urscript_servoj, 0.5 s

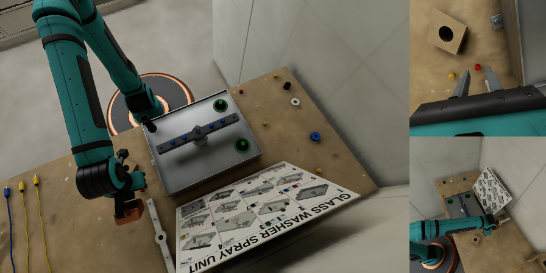R joints 1 -6 116 0 70 0, 579 -12 47, 0 0 -100, 2 100 0, 36. Camera 725 220 712, -36 6 -93, 29 95 -6
servoj([0.0234, -0.1020, 2.0197, 0.0005, 1.2222, -0.0067])
rq_move(172)

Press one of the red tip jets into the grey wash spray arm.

servoj([0.0252, -0.0849, 2.0526, -0.0023, 1.1719, -0.0069])
